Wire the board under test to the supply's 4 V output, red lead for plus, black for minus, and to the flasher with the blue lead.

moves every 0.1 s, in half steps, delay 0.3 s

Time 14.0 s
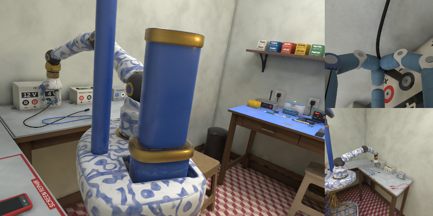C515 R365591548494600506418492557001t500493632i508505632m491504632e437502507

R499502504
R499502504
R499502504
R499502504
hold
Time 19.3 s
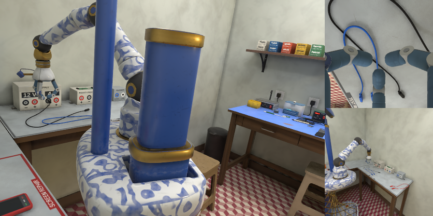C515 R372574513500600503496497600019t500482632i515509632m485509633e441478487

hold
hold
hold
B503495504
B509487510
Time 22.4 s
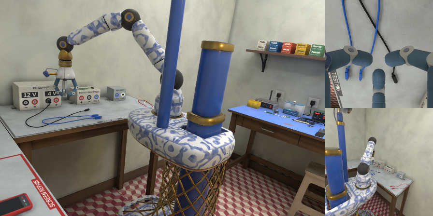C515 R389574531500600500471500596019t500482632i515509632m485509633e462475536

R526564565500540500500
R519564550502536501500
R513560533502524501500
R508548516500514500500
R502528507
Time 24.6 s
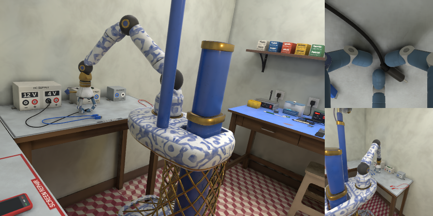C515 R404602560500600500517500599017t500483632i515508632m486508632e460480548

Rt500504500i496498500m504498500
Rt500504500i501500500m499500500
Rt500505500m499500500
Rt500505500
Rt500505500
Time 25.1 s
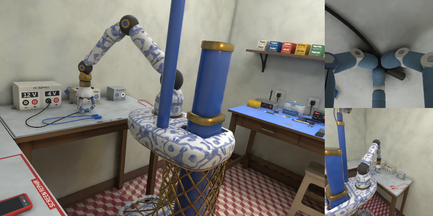C515 R404601560500600500517500598006t500490633i510506633m490506633e460480548

Rt500505500
Rt500506500
R502500501t500502498i496497498m504498498
R502498501t500504496i493494495m508496495
R502492501t500506494i490493493m510494493
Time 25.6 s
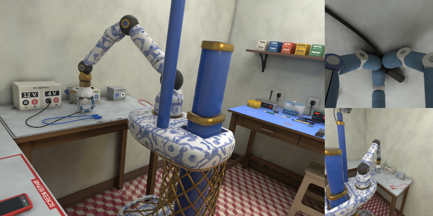C515 R404601559500600500517500598004t500495633i511508633m489506633e460480547

R502484501t500505497i494495496m506496496
R507474508t500503498i496496498m503498499
R512464517
R517458523
R519458525m504498497
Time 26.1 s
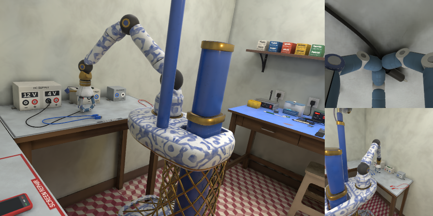C515 R404600560500600500518500598001t500497633i510507632m492504632e461479547

R513472515
hold
hold
R499500502
hold
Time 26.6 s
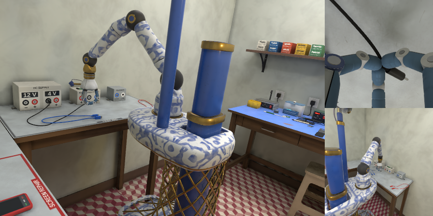C515 R408590564500600500518500598001t500496633i510507633m492504632e467474548

R505498509500490500500
R516494525503468500500
R522492537504452501500
R520494536504446501500t500504497i495497497
R516496532503446500500t500505497i494496496m505498497
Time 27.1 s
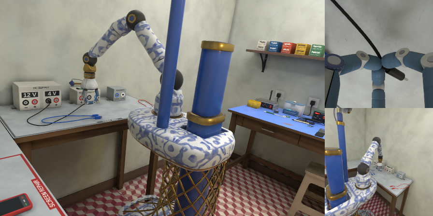C515 R408590565500600500517500599001t500496633i510507633m492504632e467474549

R513496533503444500500t500505496i493496495m506497496e518500529
R512498534504444501500t500506496i493495495m507497496e518500529
R509500535506444502500t500506495i492494494m507497495e518500526
R504502534504446501500t500507495i491494494m508496495
R498504536503446502500
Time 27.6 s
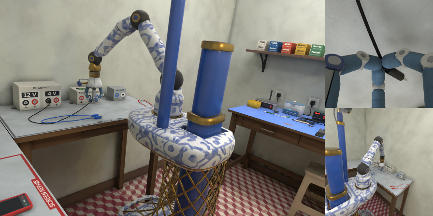C515 R413589574499600503469497595001t500496633i510507633m492504632e472473554

R492506540503450502500
R484512541503460502500
R482512534502474501500
R488508519t500506495i492494494m507497495
Rt500504497i495496496m504498497
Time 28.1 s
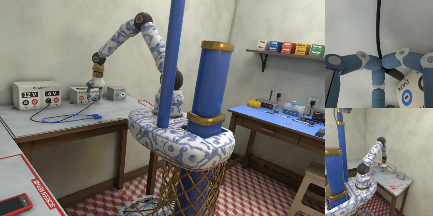C515 R413590584496600506428493569000t500496633i510507633m492504632e476474562

R501498498500500503500i496496497m504499498
R500498500
R500500500500500500500
Rt500504497
hold
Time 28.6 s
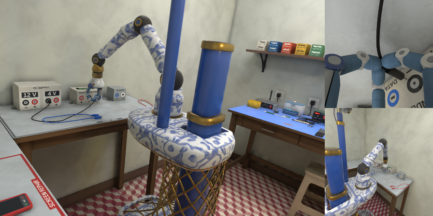C515 R411591588494600506420491559001t500496633i510507633m492504632e475477565

hold
R492498507502500501500
R483498515504500505500
R485500513504500505500
R493500510
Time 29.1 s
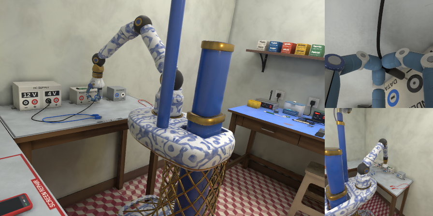C515 R411591588494600506420491559001t500496633i510507633m492505632e475477565

R498502503
R499502504
R500502503
R500502503
R498500503
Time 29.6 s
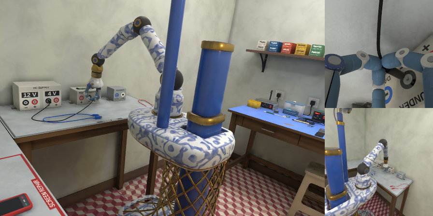C515 R408592591492599508420488559001t500496633i510507633m492505632e474478566

R496500505
R496500505
hold
Ri495496496m505498497
Rt500506496i494496495m506497496
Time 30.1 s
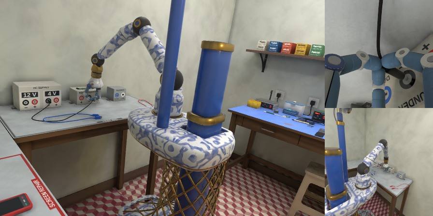C515 R408592592492599508420488559001t500496633i510507633m492504632e473479566

Ri492495494m507497495
R496498505t500507495m507497495
R491498508502502501500i491494493m508497494
R489498511
R487498513503502502500
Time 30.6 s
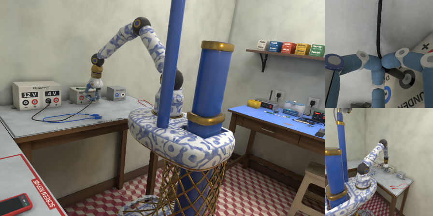C515 R407592592492599508420488559000t500496633i510507633m492503632e473479567

R487500513502502504500m508497495
R486498515502504504500t500508495
R484498518
R483498519502502504500
R484498518
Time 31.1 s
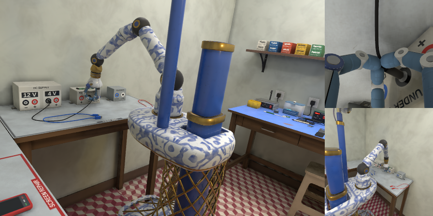C515 R406592593490599510421486560000t500495633i510505633m492502632e472480567

hold
Rm508499494
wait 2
R495500506
R502500501
R504500498
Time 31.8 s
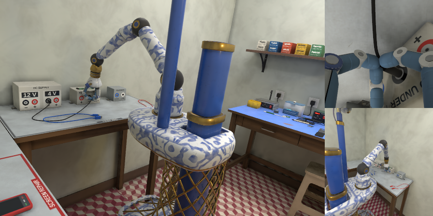C515 R405592595489599510422485561001t500493634i510504633m492500632e472480567

R505500496
hold
hold
R500500500500502500500t500507495i492495495m507497495
Rt500503496i495496496m504499496
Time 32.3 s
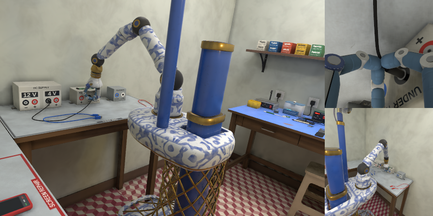C515 R405592594489599511422484561000t500496633i510506633m493503632e473479566

Rt500495498i500499498m498502498
R503496500t500488499i504502499m493505500
R504488498t500487500i505503500m493506501
R505476496i505503501m494505502
R519460495i503502501m497502501
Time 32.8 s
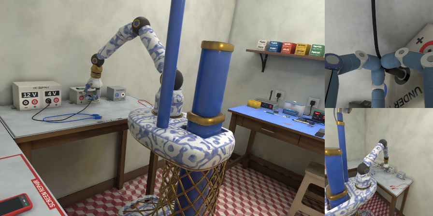C515 R405592594489599511423484562003t500493632i511506632m491504631e473479566

R539450495498496499500t500499500i501500500
R574458506500484497500
R598474520500470497500
R600488527500454497500
R592494528499442494500
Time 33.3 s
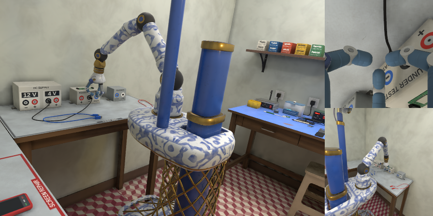C515 R412583593489599510421485560020t500482633i516509633m485509633e478473563

R580498527500436493500
R573500526502436494500
R569502525502436494500
R563500526504436495500
R559500525504436495500e553502520
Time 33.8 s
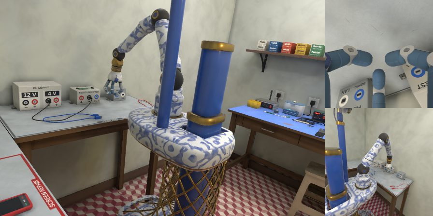C515 R436581599489599506402488518020t500482633i516509632m485509633e496466566

R560502524504436495500
R559504522502436497500
R556502523504436498500
R556502523506436499500
R556504523506436499500
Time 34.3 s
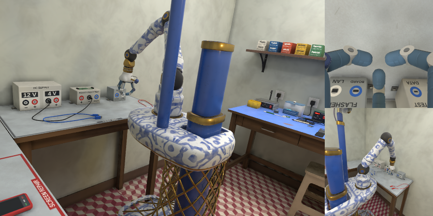C515 R451581605490599503406492466020t500482633i516509632m485509633e510466570

R557504524506436499500
R557504524506436499500
R557506524506436499500
R559508525506436502500
R563508526506438502500
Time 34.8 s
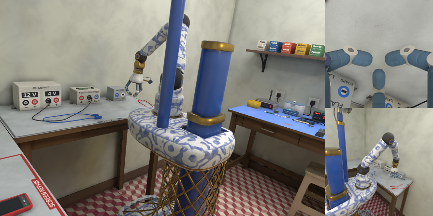C515 R467582612490599502445496417020t500482633i516509632m485509633e523468573

R566510526506436502500
R568514530506436502500
R573518533505436504500
R577524534505440504500
R576532533503448502500
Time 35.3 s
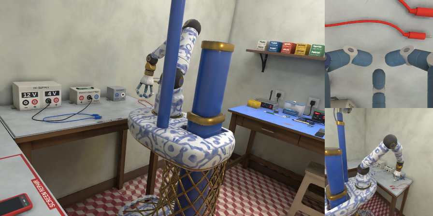C515 R484585619488599500500500400020t500482633i516509632m485509633e540473576

R558540527502468501500
R536542515502488501500
R515526507
R504508501501500498500
hold
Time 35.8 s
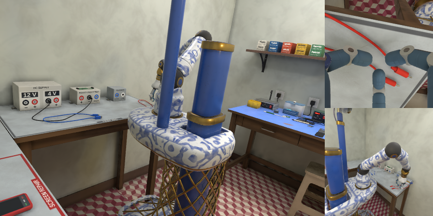C515 R502593626486599497541503409020t500482633i516509632m485509633e557484579

hold
R492500481500496500500
R482502464498494499500
R478506453498492499500
R479510456497492500500
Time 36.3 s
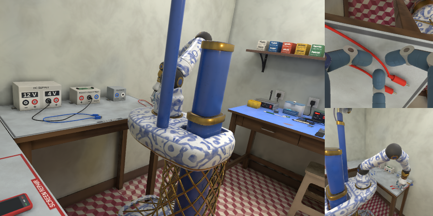C515 R503595627486599497541503409020t500482633i516509632m485509633e558486580

R484514465497494500500
R490518477e500508507
R494522488500498500500
R498520496
R500512500
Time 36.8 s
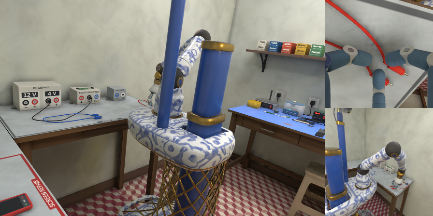C515 R498598616487599495547502412020t500482633i516509632m485509633e555484579

hold
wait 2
R500500497500502500500t500505500i496498500m504497500
R501502496
Rt500505500i496498500m505497500
R501500498t500505500i496498500m505498500
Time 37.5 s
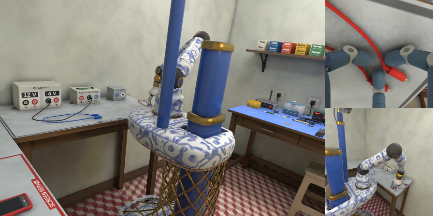C515 R498601615487599495547502412020t500482633i516509632m485509633e555486581

Rt500505500i496498500m505498500
Rt500505500i496498500m501500500
Rt500505500i495498500
Rt500505500i495497499
Rt500506499i494497499m500500499
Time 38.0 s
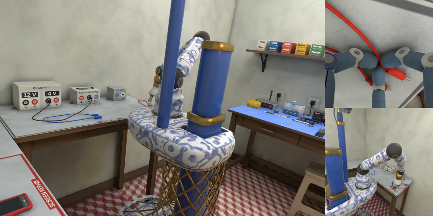C515 R498601614487599495547502412006t500490633i511506633m490505633e555485581

Rt500502498i498498498m502499498
Rt500504496i495496495m506497496
Rt500507495i491494493m510495494
R500500500t500507495i491494493
R500496500t500505497i493495496m506497497
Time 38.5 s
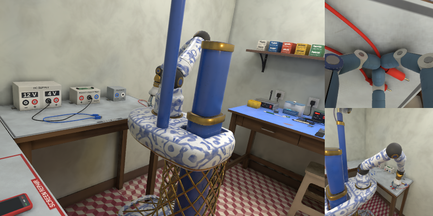C515 R498601615487599495547502412003t500494634i508506635m489506634e555485581

R500490500t500504497i495496496
R498484499
R489474491
R477466484
R467460480
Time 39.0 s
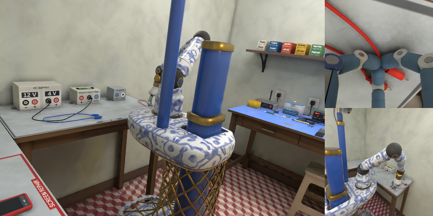C515 R498601615487599495547502412002t500494634i508506634m491504633e555485580

R466458479
R477472484
Ri494495496
Ri494496496
hold
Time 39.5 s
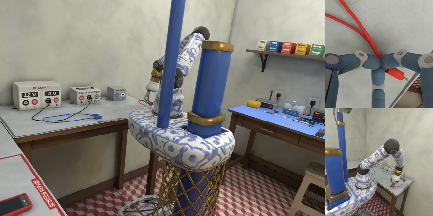C515 R492592611487599496547502412002t500494634i508506634m491504633e552479576

hold
R465496480498518499500
R429492458498536496500
R412492444499548494500
R413492446499552494500t500505496i493495495
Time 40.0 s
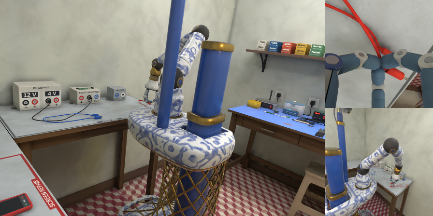C515 R491590610487599495547502411002t500494634i508506634m491504633e552478576

R418492449499556494500
R423494453498558493500
R429496458496558495500
R434496462496556495500
R435496463496556495500
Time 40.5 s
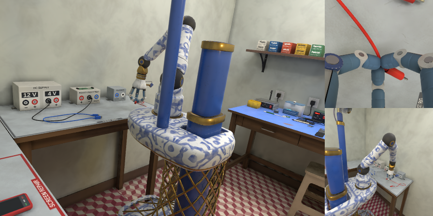C515 R470588598490600500507501400002t500494634i508506634m491504633e529469574

R435496463495556496500
R437496464495558496500
R440496466495558496500
R440498466495556496500
R440498466494556498500
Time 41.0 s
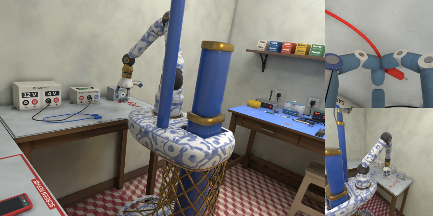C515 R452587587495600501457498410002t500494634i508506634m491504633e509466570

R440498466494556498500
R440498466494556498500e457512497
R437498467494556501500e458514495
R437498467494556501500
R438500465494558501500
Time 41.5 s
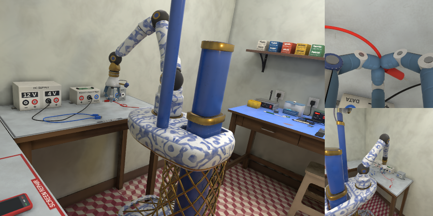C515 R436587578498600498418497443001t500494634i508506634m491504633e495468568

R436500466494558501500
R433500466493556502500
R431500465495556504500
R427502464495556504500
R419504461495558504500
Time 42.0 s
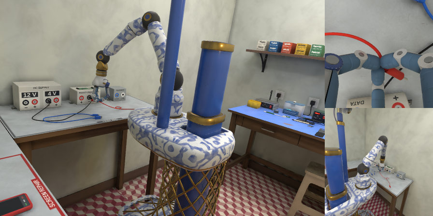C515 R419587569496600494400495492001t500494634i508506634m491504633e483471565

R411504459496558505500
R403506458496554505500
R400508463496544505500
R402512473499530504500
R419514488499516504500
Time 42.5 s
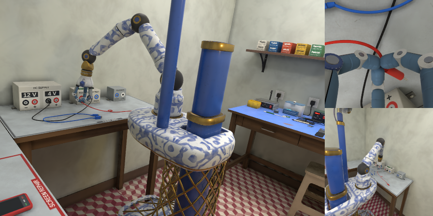C515 R398587559490599493410493542001t500494634i508506634m491504633e470476558

R439514501
R468508508
R488502506
R499500502t500504497i494496496
hold
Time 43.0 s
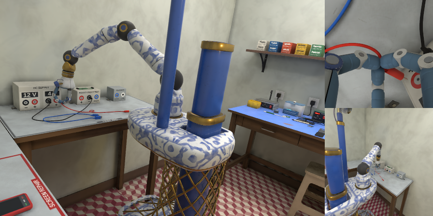C515 R376590554486599494423493563001t500494634i508506634m491504633e455488553

hold
R495500504504498501500
R490502507506496502500
R490502507
R495502506
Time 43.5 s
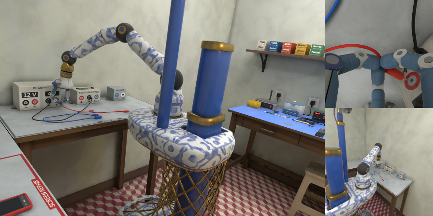C515 R374591554485599494422492563001t500494634i508506634m491504633e454489553

hold
R500502503
R500502503
R498502503
R498500503
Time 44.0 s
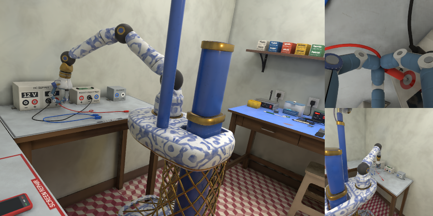C515 R372591556484599497421490561001t500494634i508506634m491504633e453491553

R496500505
hold
Rt500505497
Rt500505496i494496495
hold
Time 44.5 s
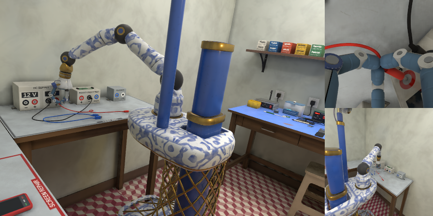C515 R372592557485599497421490561001t500494634i508505634m491503633e453491553

R496498502
R494498505500502500500
R491498508499504502500
R489498511500504503500
R487498513500504503500
R487498513500506503500
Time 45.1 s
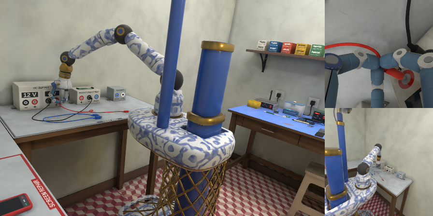C515 R371592557485599497422490561001t500493634i508505634m491503633e453492553

R486498515500506503500
R485498516503506502500t500507496
R485500519503506502500
hold
R492500514
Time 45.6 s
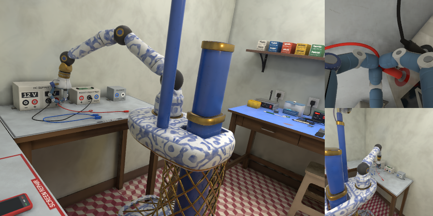C515 R369592558483599497424489564002t500492634i508504634m490500632e452493553

Rt500509495i493497496m507502497
Rt500509494i493497495m508502496
Rt500510494i492497495m509502496
R498500506t500511493i491496493m510501495
R504500501
R507500498t500510494i492497494m509501495
R507500498t500507495i494497496m506502497
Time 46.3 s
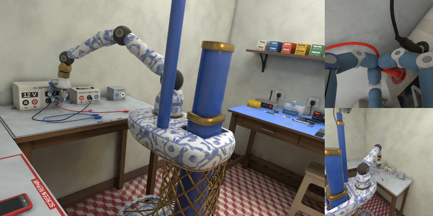C515 R368592559482598499426488566002t500491635i508503633m490499632e452493553

hold
Ri494496496
hold
hold
Rt500505496i495497496m505500497
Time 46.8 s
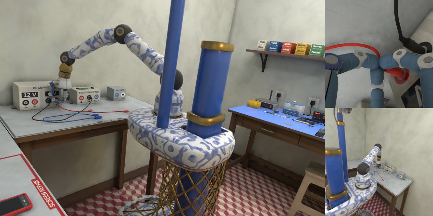C515 R369592558482598499426487566001t500493635i508505633m491503633e453492552

R502500501500502500500t500499497i500499498m500502499
Rt500492499i505502499m496505500
R501496498500498500500t500489500i507504500m494506501
R503488500t500492500i507504500m494505501
R506476499i504503500
R520460497i501501500m499501500e524470506
R538450496500504500500
R570458504500520497500
